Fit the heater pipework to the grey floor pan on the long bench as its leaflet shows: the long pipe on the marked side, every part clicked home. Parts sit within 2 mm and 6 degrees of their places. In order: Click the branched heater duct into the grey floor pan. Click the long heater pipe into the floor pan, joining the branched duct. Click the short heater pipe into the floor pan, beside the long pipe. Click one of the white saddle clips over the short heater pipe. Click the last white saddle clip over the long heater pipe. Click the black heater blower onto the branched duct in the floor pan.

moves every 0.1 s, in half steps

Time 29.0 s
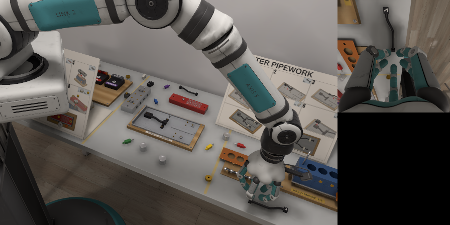C540 R570665371500600500402500479032t500476647i523493646m514519647r486519646l478493647e493536384

hold
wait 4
R498516500
R500534500
R500548500502502498500
R502550500
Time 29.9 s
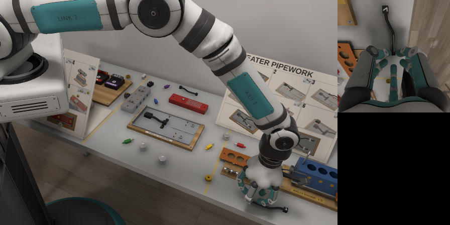C540 R570670371500600500402500479032t500476647i523493646m514519647r486519646l478493647e494541383

R500542500
R498528500
R498512500
hold
hold
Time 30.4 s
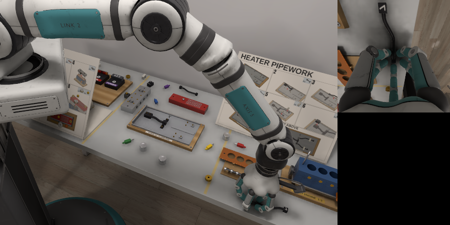C540 R570678371500600501402500480031t500476647i523493646m514519646r486519646l478493647e495547383

hold
hold
Rl499500500
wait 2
Rt500504500i497501500m498498500r502498500l504501500
Rt500505500i496501500m497496500r503497500l505501500
Rt500505500i496501500r503497500l505502500
Rt500505500i496501500m497496500r503496500l505502500
Rt500505500i496501500m497496500r502496500l505502500
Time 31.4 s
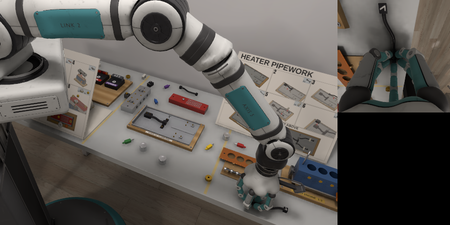C540 R570678371500600501402501480020t500483647i518494646m510515647r489515647l483495647e495547383

Rt500505500i496501500m497496500r503496500l505502500
Rt500501500i500499500m497496500r503496500l505502500
Ri501500500m497496500r500500499l506502500
Rm500499499r500500499l506502499
Rt500505498i495501498m497496498r503496498l504501498
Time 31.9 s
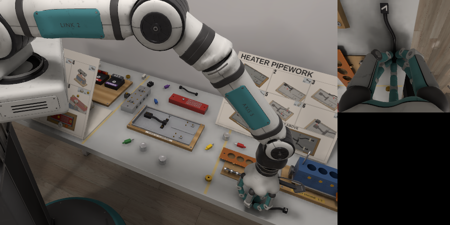C540 R570678371500600501402501480016t500484647i518495647m509511647r490514647l488496648e495547383

Rt500510495i487504494m492490493r508489494l512504492
R498502500t500514492i480506489m487484488r512483489l518506487
R498494500t500514492i481505488m486483486r512483487l520507485
R498482500i485502491m485483485l519509485
R498468500t500511494i486501492m485484485l518510486
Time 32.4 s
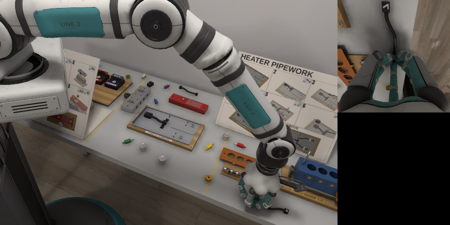C540 R570676371500600501402500480008t500489645i512498644m509509646r493510645l491495646e495546383

R498456500i486500492l518511486
R498454500l516511487
R498462500m485485486l517512486
R498476502
R498488502i486500492m484486486
